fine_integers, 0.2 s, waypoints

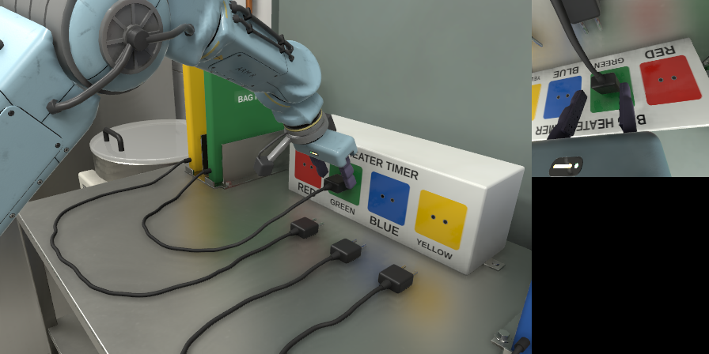R 744 116 91, 49 0 -87, 0 100 0, 51. Camera 228 -356 371, 58 71 -39, 77 -63 1
74440,11574,9061,-6,26337,-3,5071

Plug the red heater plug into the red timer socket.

71835,10054,11054,-34,26324,-33,5071
